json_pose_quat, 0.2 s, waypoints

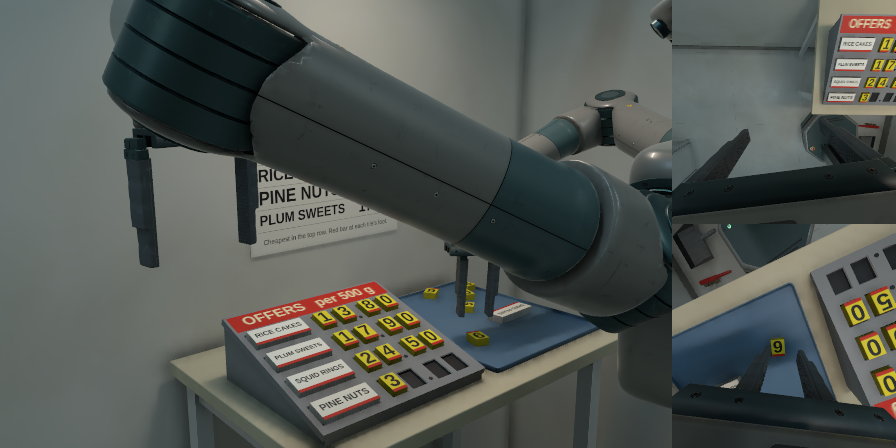R 513 -232 78, 5 0 -100, 65 76 4, 47. L 500 417 336, 0 0 -100, 0 -100 0, 128. Base. Camera -121 850 510, 67 -72 -20, -73 -68 -2
{"right": {"position": [0.513, -0.232, 0.078], "rotation": [0.024, 0.349, 0.937, 0.010], "gripper": 0.047}, "left": {"position": [0.500, 0.417, 0.336], "rotation": [0.001, 1.000, 0.000, -0.001], "gripper": 0.128}, "base": [0.000, 0.000, 0.000]}

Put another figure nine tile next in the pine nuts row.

{"right": {"position": [0.514, -0.247, 0.050], "rotation": [0.003, 0.253, 0.967, 0.004]}, "left": {"rotation": [0.000, 1.000, 0.000, 0.000]}}
